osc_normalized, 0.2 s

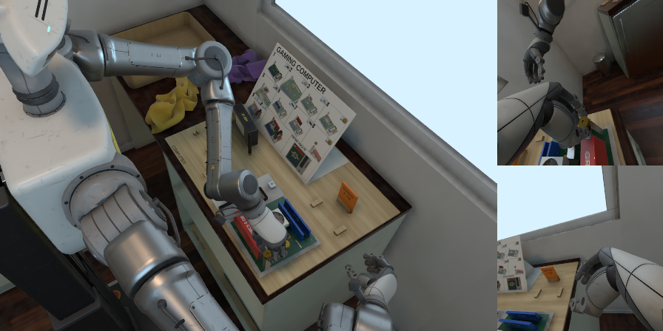R 540 -404 184, 13 76 -64, 99 -17 0, 36, tips 14 24 134, 25 76 135, 6 77 135, -11 78 132. L 382 -229 118, 0 0 -100, -33 94 0, 14, tips 16 -35 133, 27 -67 135, 6 -62 134, -11 -47 60. Base. Camera 81 -602 1133, 33 51 -79, 84 -53 0

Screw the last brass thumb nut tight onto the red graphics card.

[0.002, 0.000, -0.001, 0.000, 0.000, 0.000, 0.30, 0.000, 0.000, 0.000, 0.000, 0.000, 0.000, 0.000, 0.000, 0.000, 0.000, 0.000, 0.000, 0.000, 0.000, 0.000, 0.000, 0.000, 0.000, 0.99, 0.000, 0.117, 0.053, 0.013, -0.071, 0.030, 0.006, -0.042, 0.025, 0.000, 0.000, 0.000, 0.000, 0.000, 0.000]
